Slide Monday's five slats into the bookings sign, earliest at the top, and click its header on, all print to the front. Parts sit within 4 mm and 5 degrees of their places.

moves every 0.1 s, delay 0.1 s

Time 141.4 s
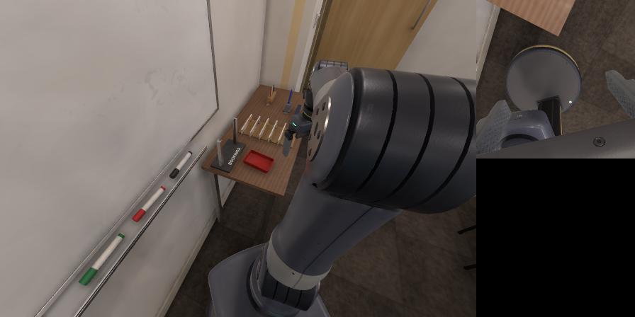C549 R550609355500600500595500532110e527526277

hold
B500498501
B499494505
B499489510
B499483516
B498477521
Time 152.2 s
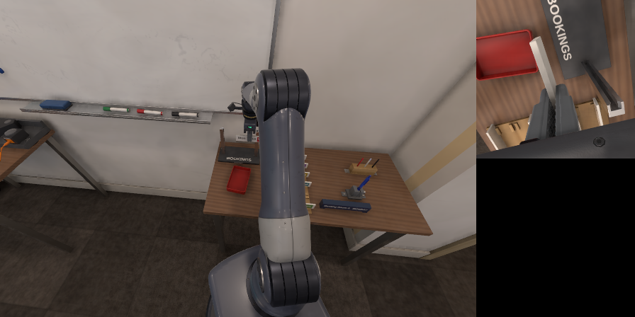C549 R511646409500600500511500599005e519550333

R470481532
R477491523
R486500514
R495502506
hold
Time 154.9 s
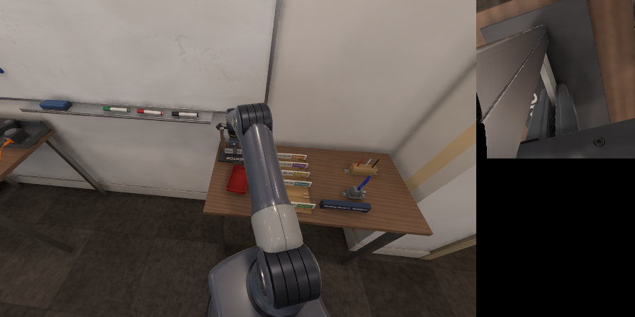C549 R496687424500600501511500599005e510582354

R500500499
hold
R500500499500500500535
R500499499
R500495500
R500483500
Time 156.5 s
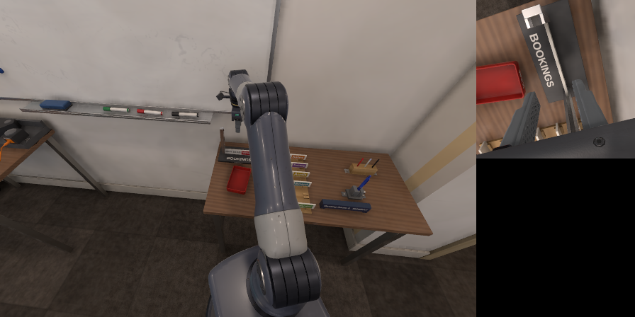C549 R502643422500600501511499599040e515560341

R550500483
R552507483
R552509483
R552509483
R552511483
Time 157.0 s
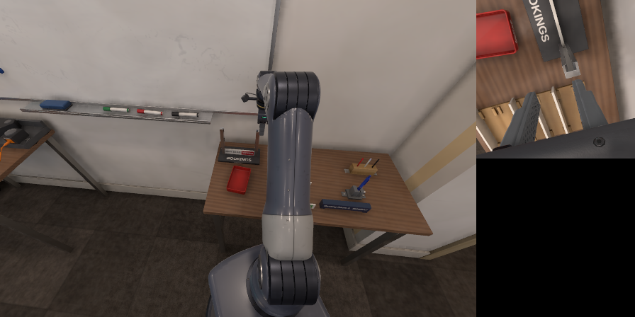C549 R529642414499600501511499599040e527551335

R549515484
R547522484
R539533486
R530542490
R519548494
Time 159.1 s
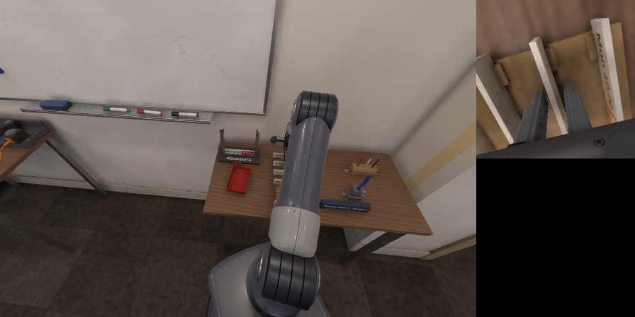C549 R560689403500600501512499599021e545569346

hold
hold
hold
hold
hold
R500493500
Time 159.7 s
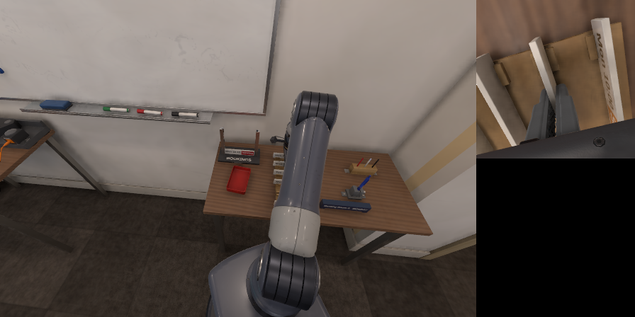C549 R560689403500600501512499599005e545569346

R500482500
R500468499
R500456498
R499448499
R497447500
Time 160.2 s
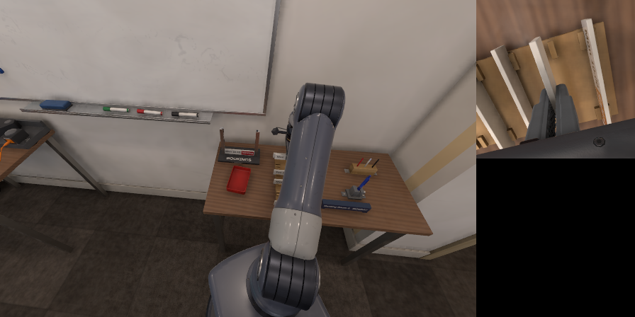C549 R560673403500600501512499599005e544561341

R492447502
R483449505
R473457508
R463468511
R456477513
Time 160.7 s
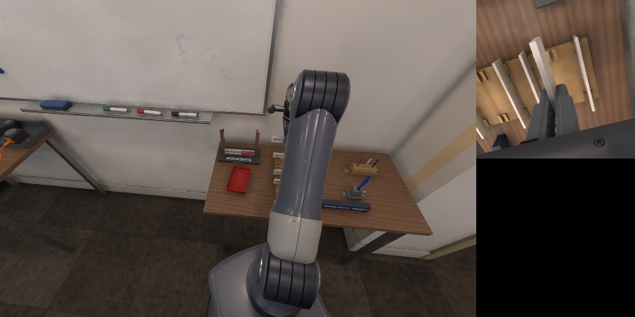C549 R550647406500600501511499599005e538550332

R452486514
R450491515500500500500
R450494515
R449494516
R449493515
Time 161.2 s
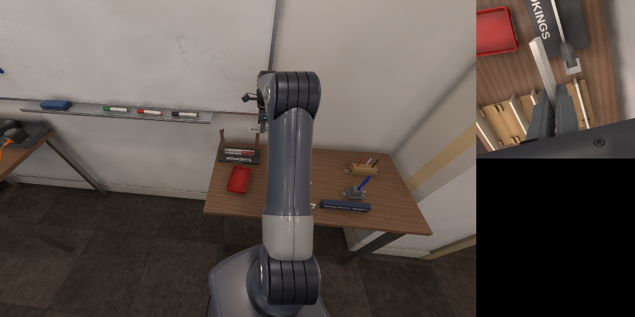C549 R524641415500600500511500599005e526552335

R450494515
R451494515
R458497513
R469501509
R483503505
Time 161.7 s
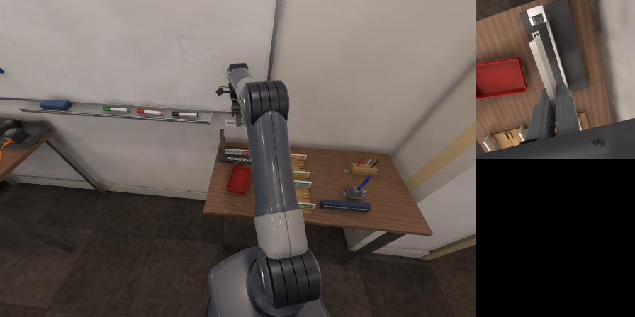C549 R499639423500600500511500599005e514560341

R494501501
hold
R501499499
hold
R501503499
R501509499
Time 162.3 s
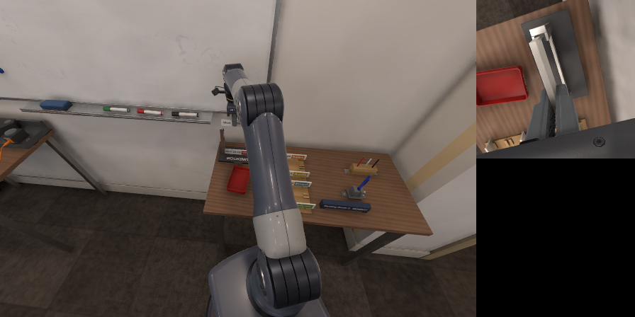C549 R496640424500600500511500599005e512562343

R501512499
R501511499
R501512499
R501517499
R501524499
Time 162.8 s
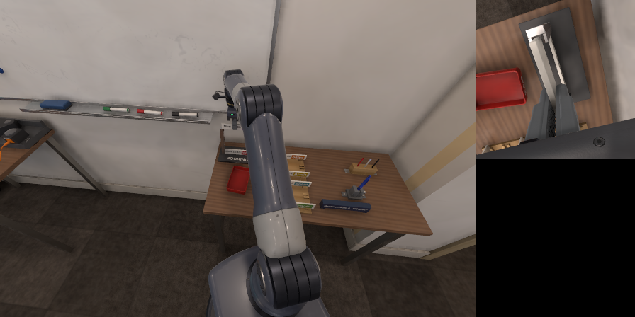C549 R496646424500600500511500599005e511563344

R500532499
R500538499
R500539499
R501539499
R501537499
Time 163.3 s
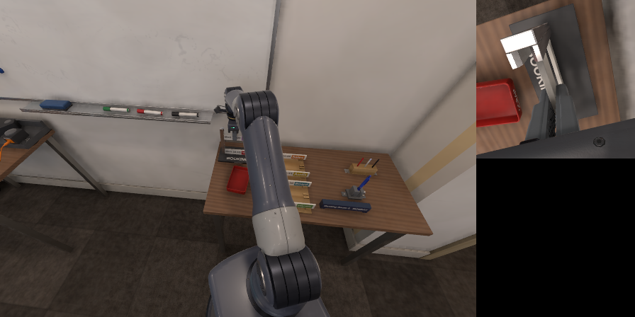C549 R496664424500600500511500599005e511570348

R501532499
R500522499
R500512499
hold
R500500499
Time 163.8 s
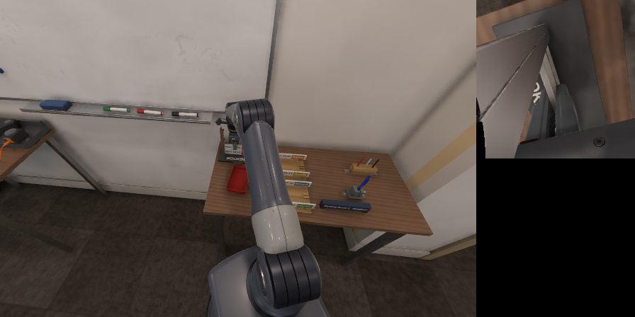C549 R496679424500600500511500599005e510577352

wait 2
R500498499500500500535
R500495500
R500485500
R501475499
R504470495
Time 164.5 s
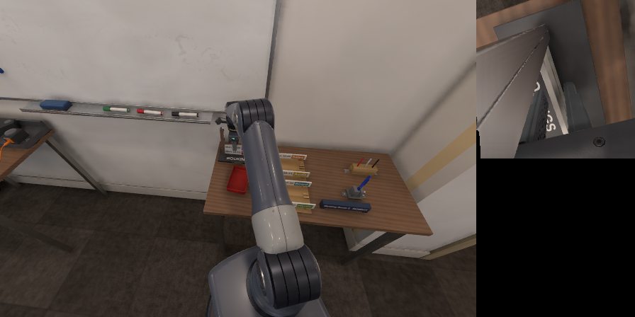C549 R496676424500600500512500599026e510576351

R508472489
R517477479
R525487468
R531495460
R532501458
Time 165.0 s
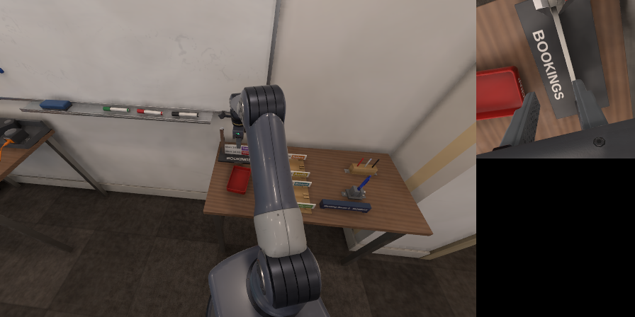C549 R502664415500600501512499599040e514562343

R532504458
R532506458
R532507457
R531507459
R533506458
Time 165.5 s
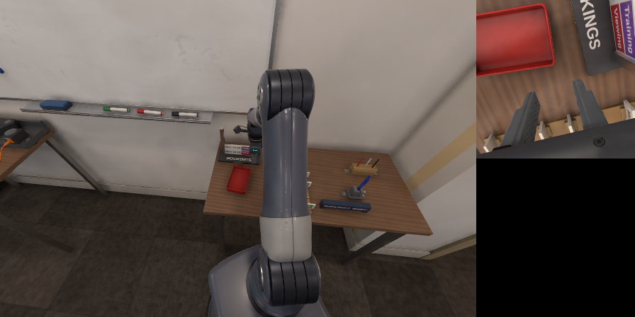C549 R519667393500600501512499599040e522549332

R533506458
R532507458
R531507458
R531506459
R532507458
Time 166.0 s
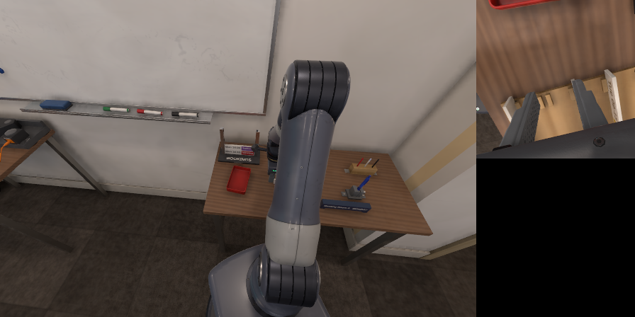C549 R537671370500600501512499599040e531542323

R531509460
R529510462
R522513471
R513514482
R506509492
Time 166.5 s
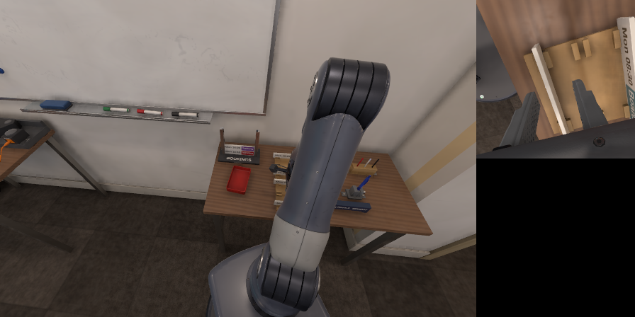C549 R552676350500600501512499599040e541540318

hold
hold
hold
R500511500500500500481
R501522499500500501500
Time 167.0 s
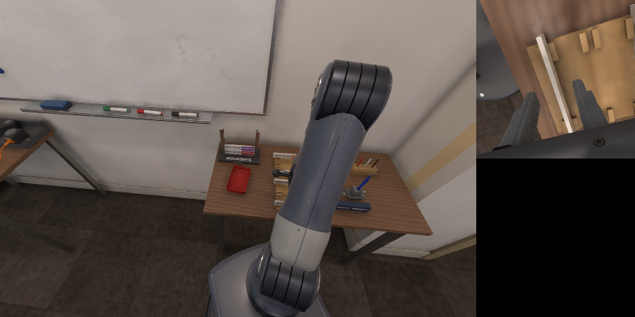C549 R554679348500600501512499599040e543541319

R501524499
R500519500500500500500
R500510500
R500503500
hold
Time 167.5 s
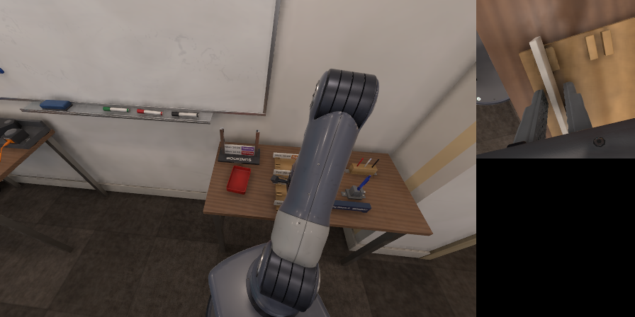C549 R554689348499600500512500599021e547548327

hold
R500500500500500500479
hold
hold
R500499499
hold
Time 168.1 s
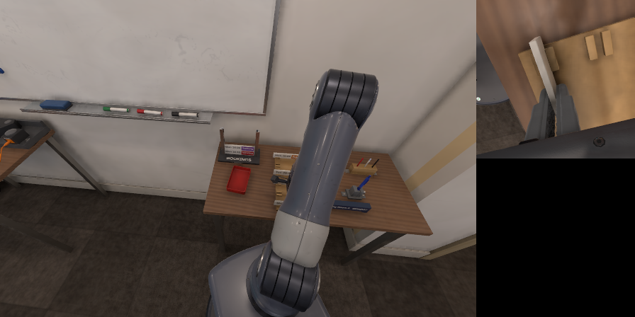C549 R554689348499600500512500599006e547548328

hold
R500494500
R499484500
R495475506
R487469517
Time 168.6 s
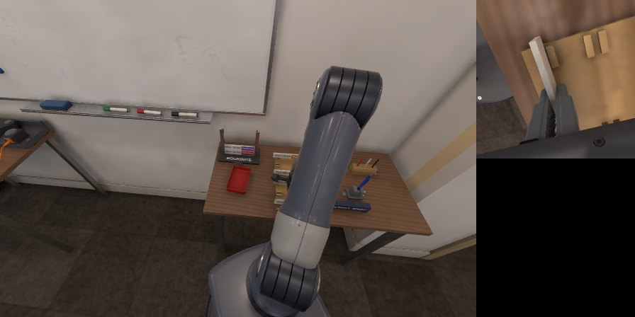C549 R553684348499600500512500599005e545546325

R479469527
R473472534
R471476537
R471477538
R470478539
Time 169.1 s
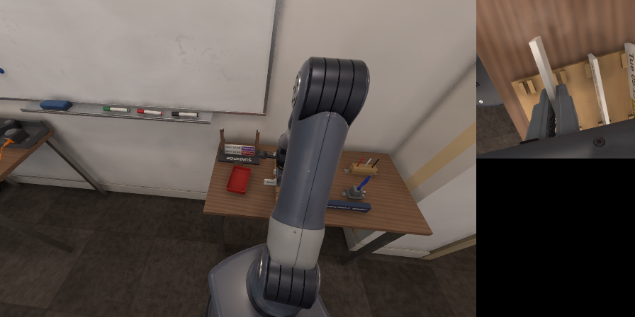C549 R541669365500600500512500599005e534540319

R470479538
R471478538
R471477538
R470478539
R470479538
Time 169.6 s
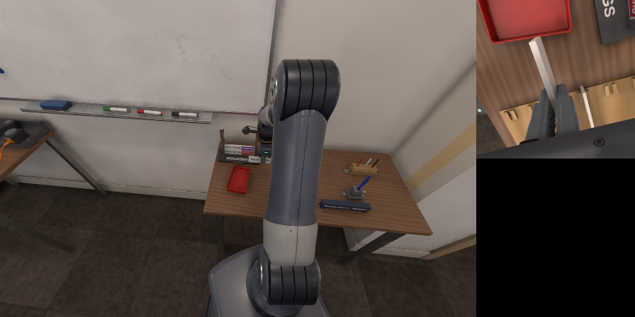C549 R524657386499600500512500599005e526541323

R470478538
R471478538
R470477539
R470478538
R471479537
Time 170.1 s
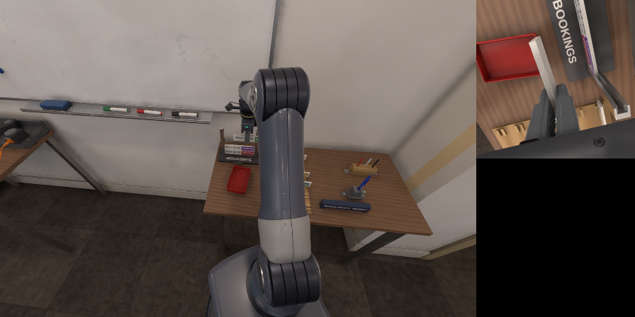C549 R508645408499600500511500599005e519548331

R472481537
R477489530
R485498520501500500500
R492502510
R498501504
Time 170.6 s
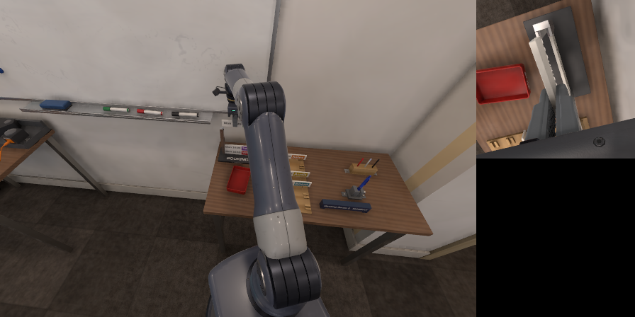C549 R496639423499600500511500599005e512561342

hold
hold
hold
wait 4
R501506499
R502512499
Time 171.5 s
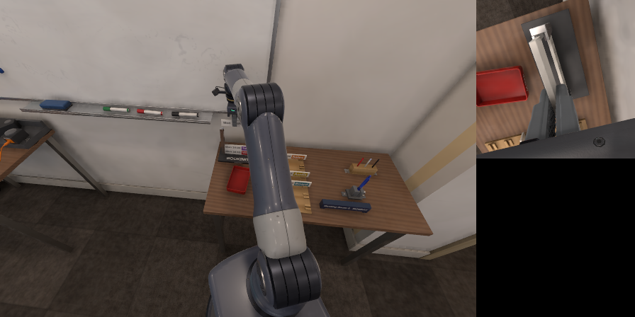C549 R496640424499600501511500599005e512562343

R502513499
R501511499
R500515499
R500521499
R500529499
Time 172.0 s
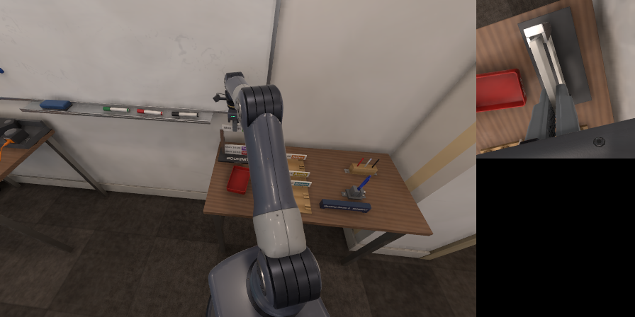C549 R496648424499600500511500599005e512564344

R501535499
R501538499
R501535499
R500528499
R500518499
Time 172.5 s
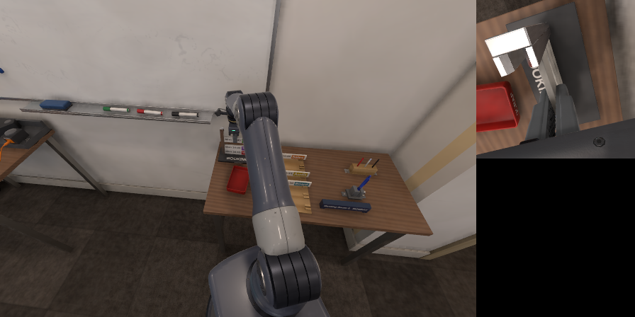C549 R496667424499600500511500599005e511571348

R500507499
hold
hold
R501499499500500500535
R501496499
R501485499
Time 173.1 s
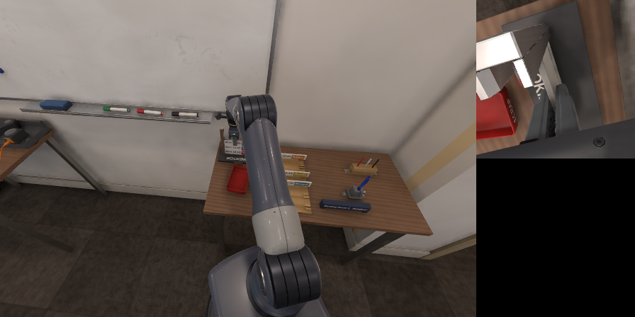C549 R496671424499600500511500599008e511573350

R501473500
R502461499
R504453499
R512453498
R523458497
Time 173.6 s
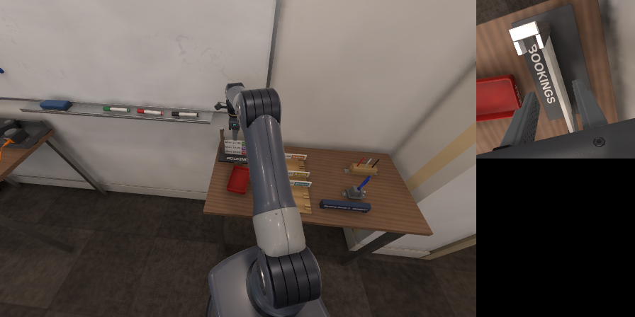C549 R497652424499600501511499599040e513564344

R535469496
R543483495
R549494495
R550502495
R551506494
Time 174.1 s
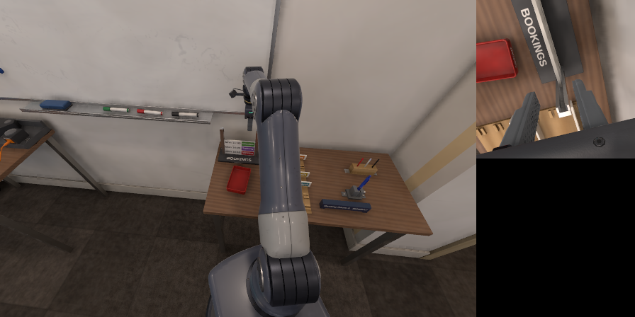C549 R516641422499600501511500599040e521558341

R552507494
R553508494
R550510494
R549516494
R545524495
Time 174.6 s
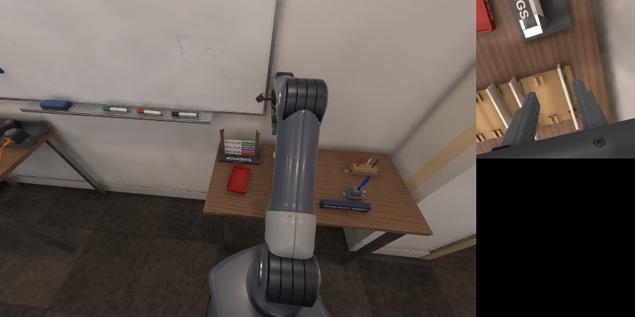C549 R544646419499600501511500599040e534558340

R536533496
R527541497
R515545498
R508547498
R503538499
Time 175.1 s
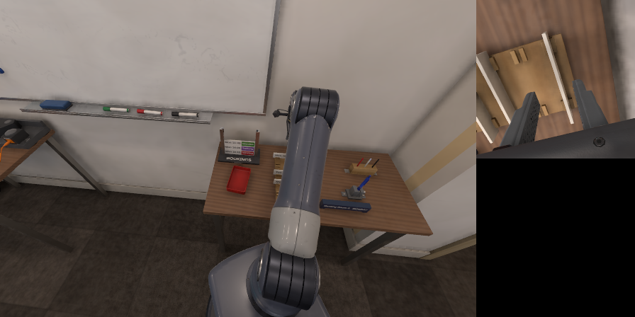C549 R561665417499600500511500599040e544566345

R501528499
R500514499
hold
hold
hold
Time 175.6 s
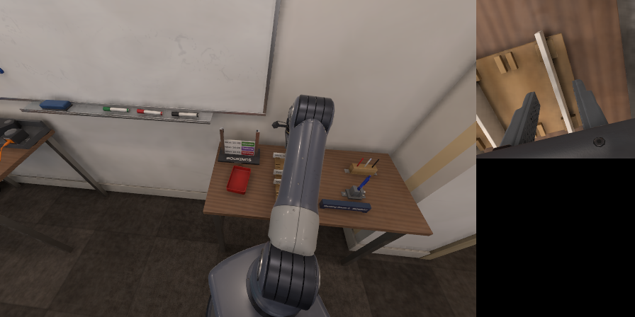C549 R562678417499600501511500599040e545573348

hold
hold
R499499499
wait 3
R498511499500500499481
R497522500
R498525499
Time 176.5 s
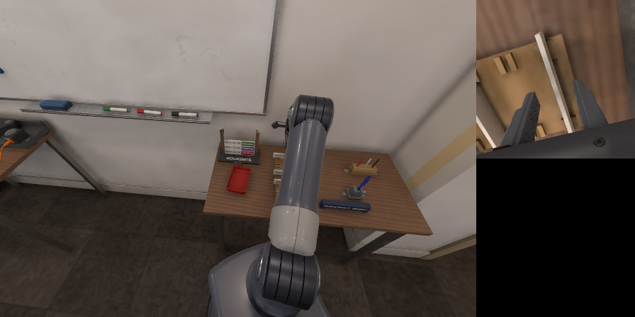C549 R561682417500600500512500599036e545575350

R500519499
R500511499
hold
hold
hold
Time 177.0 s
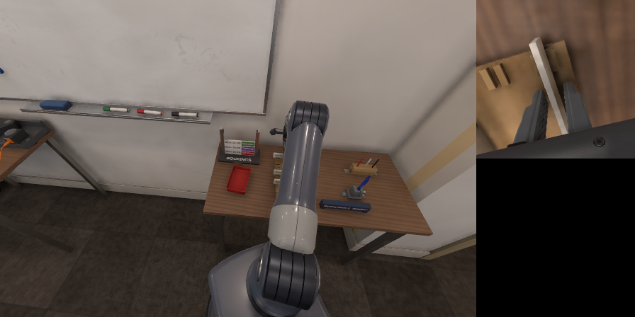C549 R561689417500600500512500599021e545579351

R500499499500500500479
hold
hold
hold
hold
hold
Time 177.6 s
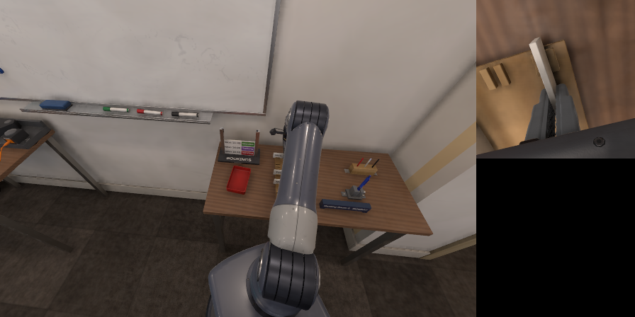C549 R561689417500600500512500599005e545579351

R500492499
R500481499
R500467499
R500455499
R499447500
R499444500
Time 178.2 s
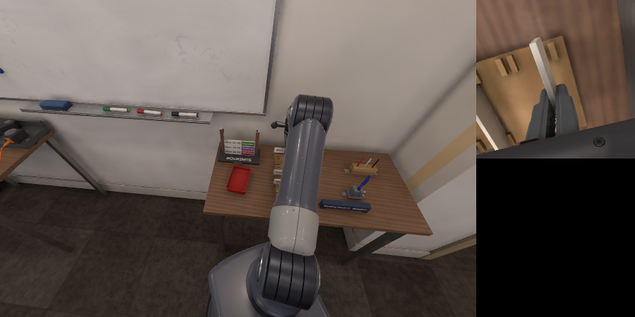C549 R561676417500600501512499599005e544571348

R494445500
R487448500
R476454501
R464463502
R454472504
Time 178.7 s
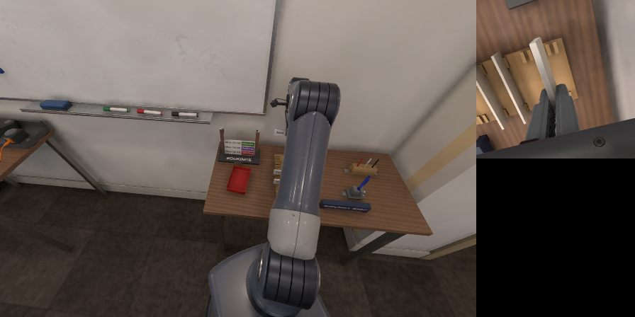C549 R555647418500600501511499599005e539559340

R450484504
R447491504
R446494504
R447495505
R446495505
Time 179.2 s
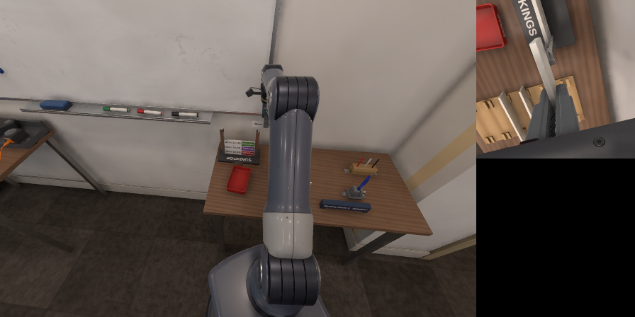C549 R528638421500600500511500599005e526556339

R445496504
R447497504
R456502503
R470507502
R484508501501500501500
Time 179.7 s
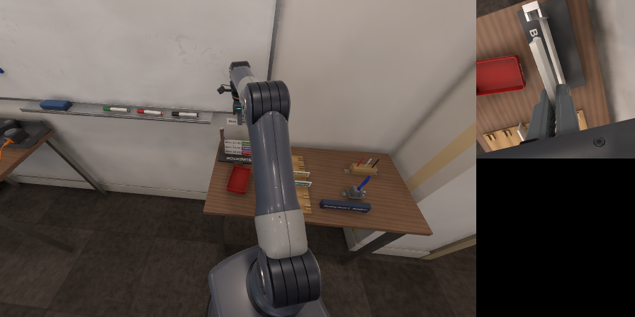C549 R500638423501600500511500599005e514560342

R495504500
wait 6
R501499499
hold
hold
R501505499
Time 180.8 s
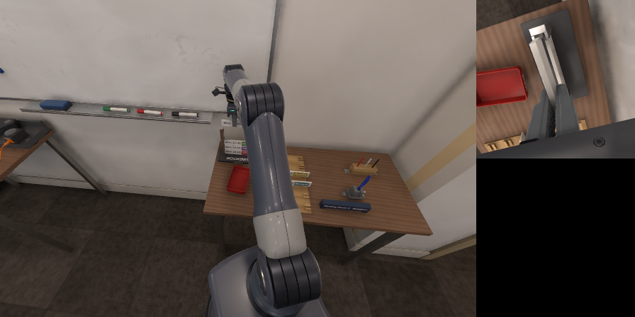C549 R496640424500600501511499599005e512562342

R501511499499500499500
R501512499
R500511499500500500500
R501515499
R501522499
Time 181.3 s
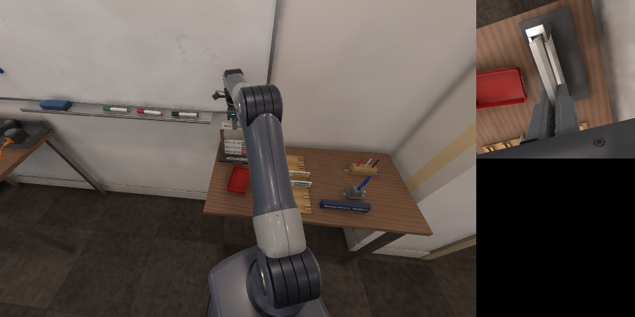C549 R496645424500600500511500599005e511563344

R501529499
R500532499
R500527499
R500518499
R501508499
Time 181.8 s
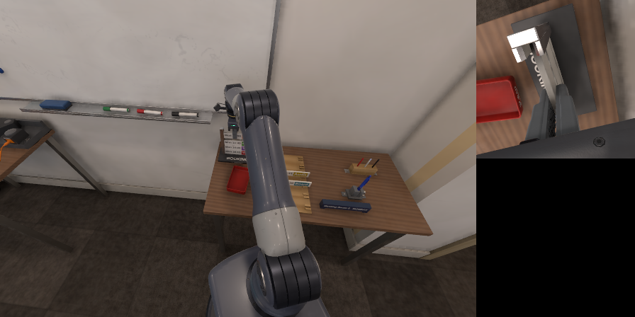C549 R496660424500600500511500599005e511568347

hold
hold
hold
R501498500500500500535
R501495499
R501484499
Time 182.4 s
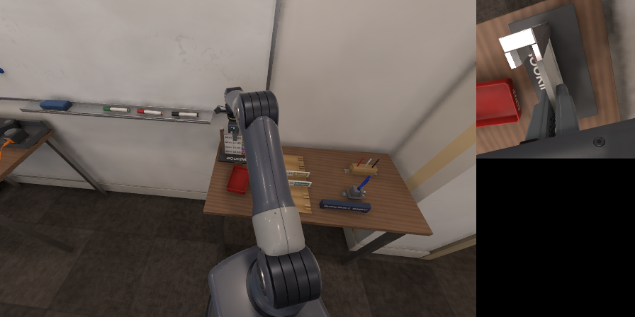C549 R496662424500600500511500599012e511569347

R501474498
R505469496
R512471490
R525479481
R536489472
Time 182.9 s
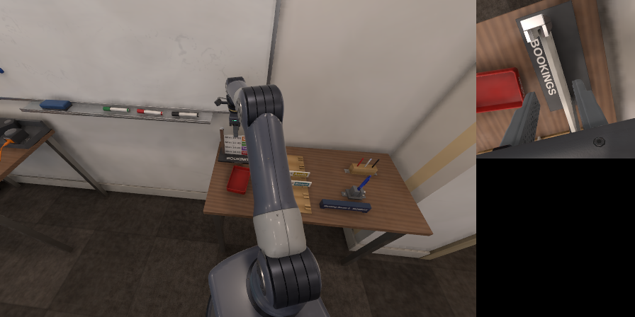C549 R499650422500600500511500599040e513562343

R542498467
R542504466
R543507465
R543508465
R543508466
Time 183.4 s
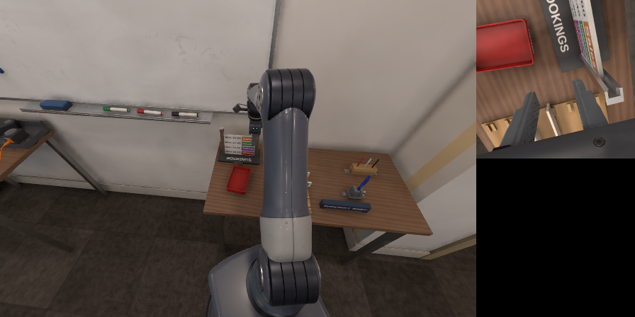C549 R520649405500600501512499599040e523548331

R542508467
R542509466
R542512466
R540519468
R536527472500500500500
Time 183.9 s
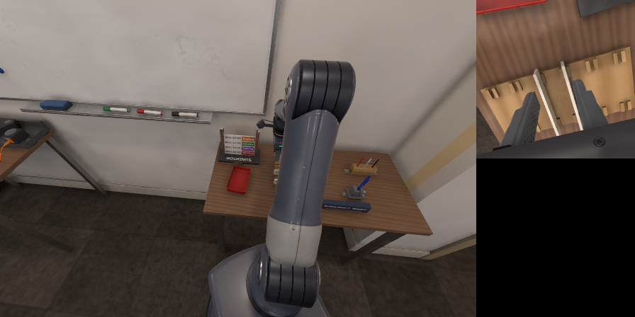C549 R543655387500600501512499599040e533542322

R529537477
R520542484
R511539490
R504529496500500500500
R501515499
